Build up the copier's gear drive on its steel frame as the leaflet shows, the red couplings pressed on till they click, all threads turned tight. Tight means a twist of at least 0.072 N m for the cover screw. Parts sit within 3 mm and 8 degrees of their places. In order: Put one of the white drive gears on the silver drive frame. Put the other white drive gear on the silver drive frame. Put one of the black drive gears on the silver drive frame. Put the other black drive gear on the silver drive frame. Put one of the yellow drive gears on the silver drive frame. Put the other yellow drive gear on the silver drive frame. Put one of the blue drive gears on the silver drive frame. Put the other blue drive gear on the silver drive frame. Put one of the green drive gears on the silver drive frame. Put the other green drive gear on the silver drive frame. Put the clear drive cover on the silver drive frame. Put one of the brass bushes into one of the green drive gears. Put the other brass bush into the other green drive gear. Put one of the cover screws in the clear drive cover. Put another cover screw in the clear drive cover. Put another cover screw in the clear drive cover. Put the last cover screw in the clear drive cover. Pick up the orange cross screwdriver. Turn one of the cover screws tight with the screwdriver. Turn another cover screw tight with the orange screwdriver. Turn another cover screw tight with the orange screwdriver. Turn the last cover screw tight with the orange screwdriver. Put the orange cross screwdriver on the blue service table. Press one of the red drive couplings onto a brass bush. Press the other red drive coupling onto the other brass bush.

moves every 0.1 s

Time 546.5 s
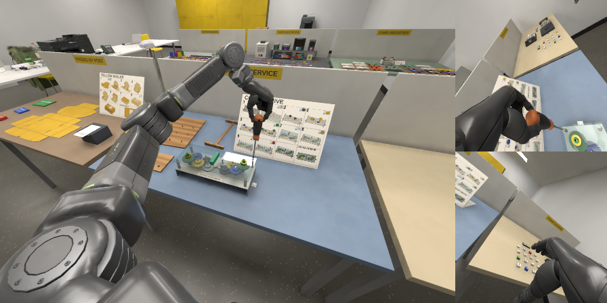C540 R636593246524591535551458575096t515488623i521606624m504606625r487607622l472604602e590587141 L522576386500600500400500496012t516474624i516439625m507455562r489457556l478458551e441558347 E537538

L499498502500475500500
L498499503500465500500
L497500502500455500500
L496501502500447500500
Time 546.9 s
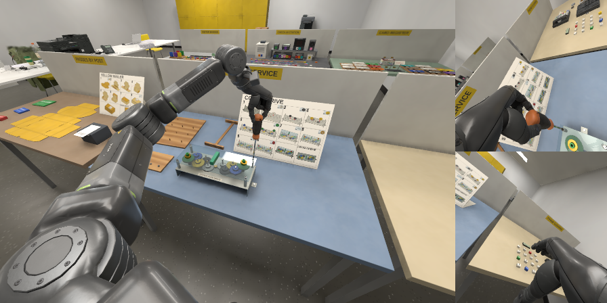C540 R636593246524591535551458575096t515488623i521606624m504606625r487607622l472604602e590587141 L521576387499600500412499452012t516474624i516439625m507455562r489457556l478458551e436558346 E537538

L496501502500442500500
L496501502500438500500
L495501501500437500500
L496502500500441501500
